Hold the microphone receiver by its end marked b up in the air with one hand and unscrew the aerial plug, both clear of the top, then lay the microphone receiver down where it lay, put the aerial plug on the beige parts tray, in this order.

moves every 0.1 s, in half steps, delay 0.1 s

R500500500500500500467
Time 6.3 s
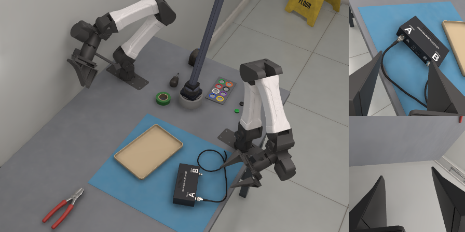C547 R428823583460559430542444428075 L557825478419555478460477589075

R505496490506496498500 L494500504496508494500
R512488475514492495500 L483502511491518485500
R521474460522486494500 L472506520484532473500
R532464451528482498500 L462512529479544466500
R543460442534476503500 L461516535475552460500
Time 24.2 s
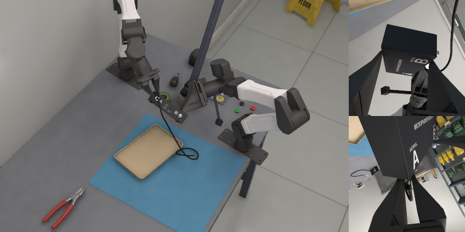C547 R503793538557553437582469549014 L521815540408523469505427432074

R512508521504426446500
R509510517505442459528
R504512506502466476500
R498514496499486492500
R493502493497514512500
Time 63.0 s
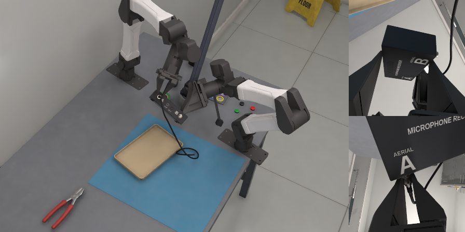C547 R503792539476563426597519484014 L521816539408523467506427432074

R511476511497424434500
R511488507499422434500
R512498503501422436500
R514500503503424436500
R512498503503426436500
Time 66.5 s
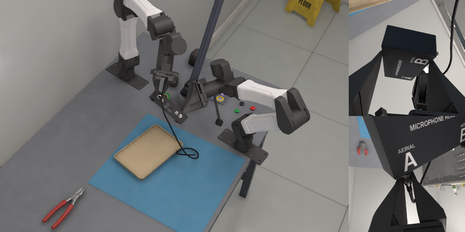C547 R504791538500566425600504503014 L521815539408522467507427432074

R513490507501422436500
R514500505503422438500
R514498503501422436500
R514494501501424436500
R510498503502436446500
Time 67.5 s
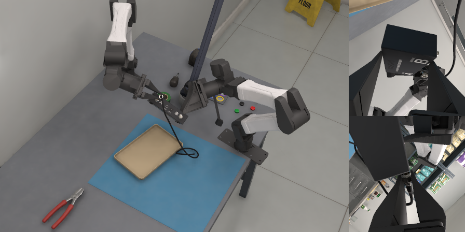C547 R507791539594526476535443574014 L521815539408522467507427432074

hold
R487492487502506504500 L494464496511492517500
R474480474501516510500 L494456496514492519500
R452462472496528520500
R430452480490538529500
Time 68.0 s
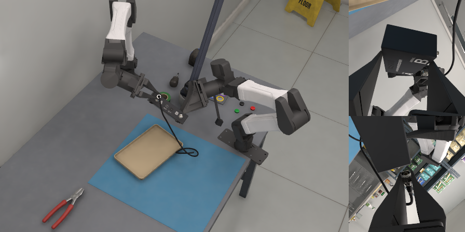C547 R505789537592529472540444573014 L521815539408522467508428431074

R407448489489546535500
R394450499491550537500 L492462497511490515500
R390456509493552537500 L487468485517482513500
R391460519495550535500 L480476472525474508500
R398464526497548532500 L476480454533462505500
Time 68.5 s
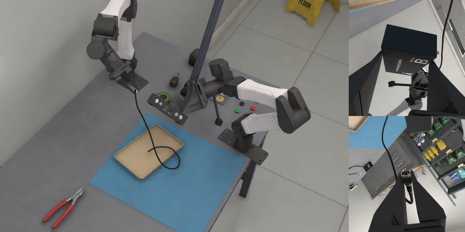C547 R481782535560553440580466550014 L520816537410524464510430429074

R404466530496544530500 L473480440541452507500
R418470531498538526500 L476480428547442510500
R432472532498530522500 L481484419549436512500
R450474526497522516500 L487486419545434514500
R464478521497516512500 L489490419543432517500
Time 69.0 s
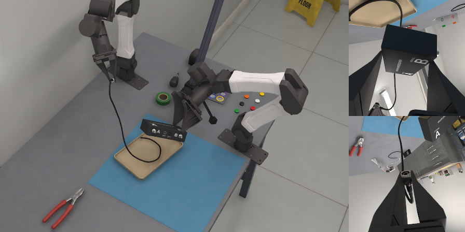C547 R461777542526563427597486522014 L519821522433547443536453419074

R479482512496510506500 L492488422540430519500
L496486424538430521500
R496488504498502502500 L500486426534430521500
L502490428530430522500
L504496429526432522500
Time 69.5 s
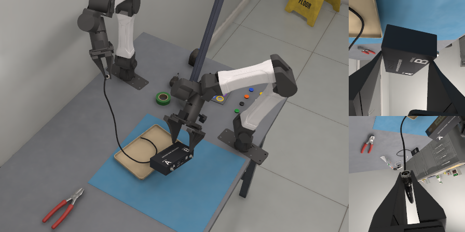C547 R457776544520564426598489517014 L524827506469570435577479440074

L509502433522434522500
L509512441516442519500
L504522450511452515500
L495522462503468514500
L492518471495482514500
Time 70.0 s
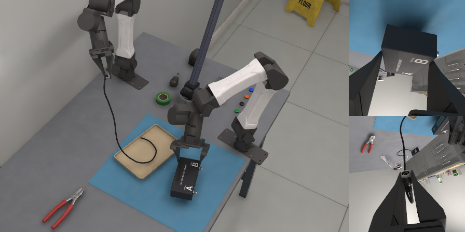C547 R457776544520564426598489517014 L530836496494583444597492479074

L488506477
hold
L482484479491496509500
hold
hold
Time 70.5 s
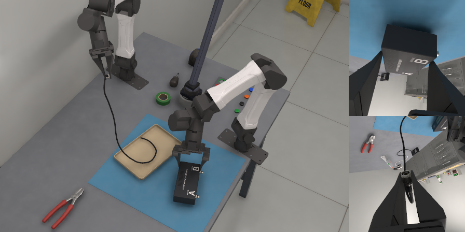C547 R457776544520564426598489517014 L531840496496584446598494483074

L486482479487498513500
L488486479485498513500
L493494485489498509500
L493502489492498505500
L495504492494500502500
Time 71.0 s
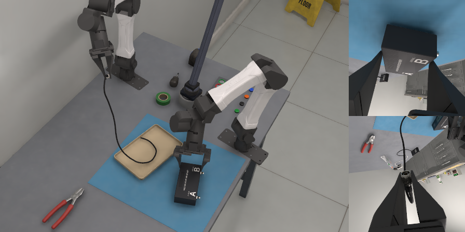C547 R457776544520564426598489517014 L532842496495584446598494482074

L500510496498500500500
hold
L500508498
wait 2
L500508496498500500510
hold
L498498498496500502500
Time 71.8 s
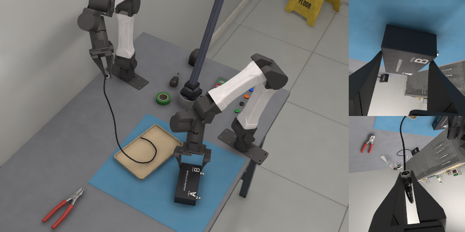C547 R457776544520564426598489517014 L532842496495584445598495482075

L494482496493500507500
L492470495491500509500
L490466495489500509500
L487468493489498509500
L489474493491498507500
L494482495
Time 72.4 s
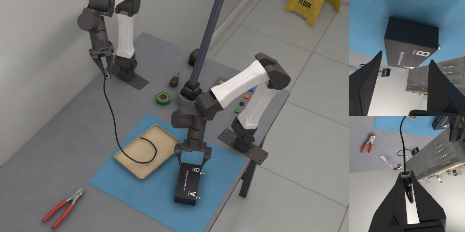C547 R457776544520564426598489517014 L531838496492581442598497482075

hold
hold
R512512499504510494500 L498474500500502504500
R526536498511520483500 L498456500504504504500
R538562497518528474500 L494438502512512503500
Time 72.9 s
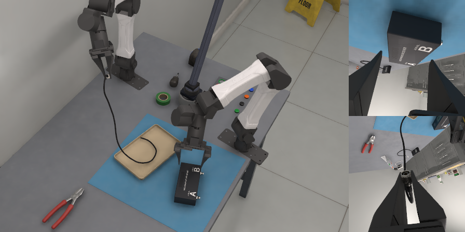C547 R458776544519565426598487515014 L531836496491580441598498482075

R544578494524536468500 L496430502520522500500
R555596488529544464500 L498432502530532500500
R567608483535550461500 L498440502536540499500
R576606478535552461500 L496452500530542504500
R580602475533554463500 L494462498525538510500
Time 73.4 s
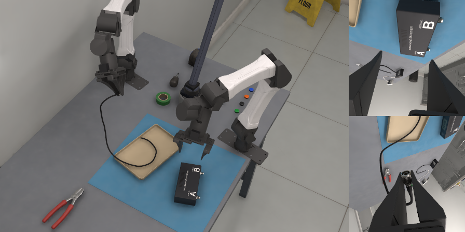C547 R470797542517576437589461477014 L531822497481590460593503463075

R584594475531552467500 L496470498517528511500
R588590475530550470500 L496474498511520509500
R590588475528550474500
R586588475526548476500
R580586473522542480500 L498496498
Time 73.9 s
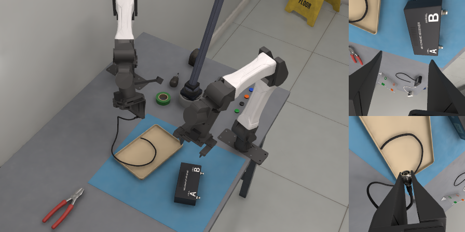C547 R491818536515585450556451433014 L530815497468592478582515445075

R572586472521536484500
R560580475515526489500
R547570480511520491500
R531556487508512495500
R519548492
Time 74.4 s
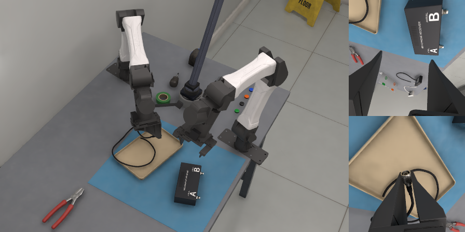C547 R507836529515590459528456414014 L530815497468592478582515444075

R510534499502502500500
hold
hold
hold
R500524504
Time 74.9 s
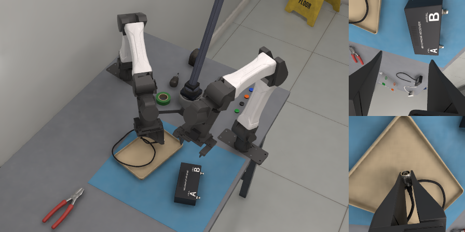C547 R510842528515590460525457413014 L530815497468592478582515444075

R500536504502500502500
R500542504
R502536500
R502534500
R498540504
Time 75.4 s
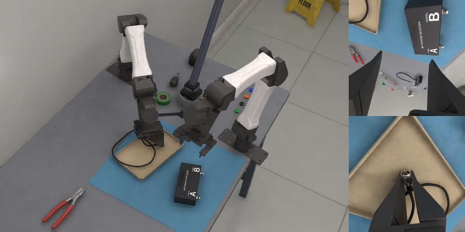C547 R510845528515590459525456414014 L530815497468592478582515444075

hold
hold
hold
R497530510506502504510
R499516508504500502513
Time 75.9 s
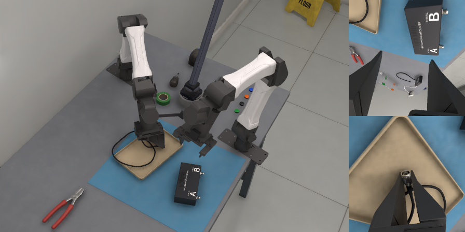C547 R511845527516589457525454415014 L530815497468592478582515444075

R497504514504500504500
R499484514502498502507
R497470514502496502500
R495462516502494504500
R495436516496490504500
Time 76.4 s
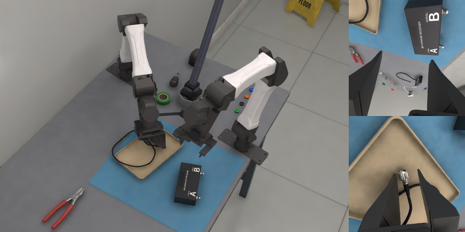C547 R511842526516588456525453415033 L530815497468592478582515444075

R492410521493484507500
R487398533489474511500
R482402546489466517500
R476414554490460521500
R472422554490458521500
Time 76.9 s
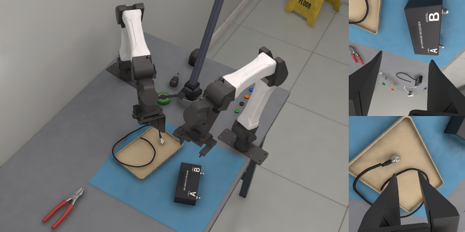C547 R508826534516588456542453423033 L530815497468592478582515444075

R474432552489460519500
R475442544491466517500
R481454534493474513500
R486464525493482511500
R491476515494490504500
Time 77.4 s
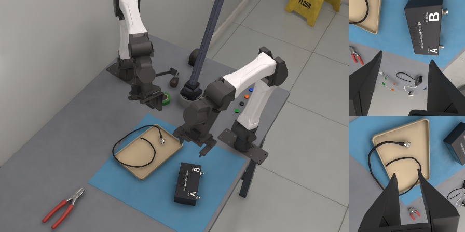C547 R502812545516588456570458442033 L530815497468592478582515444075

hold
R500490502498498500500
hold
R498490500
hold
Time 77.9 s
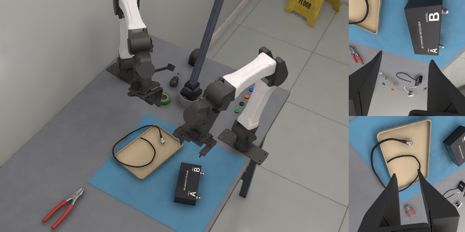C547 R501811547516588455574459446033 L530815497468592478582515444075

hold
hold
hold
hold
hold
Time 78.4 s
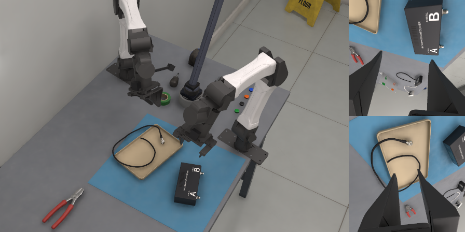C547 R501810547516588455574459446033 L530815497468592478582515444075

done
